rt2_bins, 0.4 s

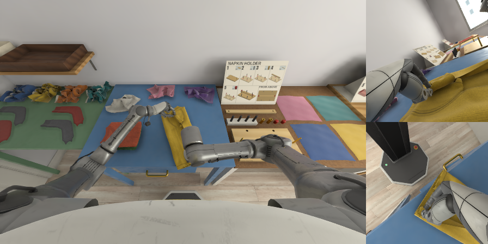R 360 -98 810, 21 -66 -72, -21 68 -70, 0, tips 18 44 132, 18 60 134, 7 48 68, -11 46 60. L 640 68 823, 17 -53 -83, -48 69 -54, 0, tips 17 -42 133, 18 -58 134, 7 -49 67, -11 -47 60. Base. Head 0 54. Camera 128 1 1450, 58 0 -81, 0 -100 0

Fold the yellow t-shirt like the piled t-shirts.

0 128 128 129 128 128 128 255 127 124 130 127 132 130 128 128 128 128 128 128 128 128 129 128 128 128 255 127 137 132 127 120 131 128 128 131 128 129 132 128 128 128 128 128
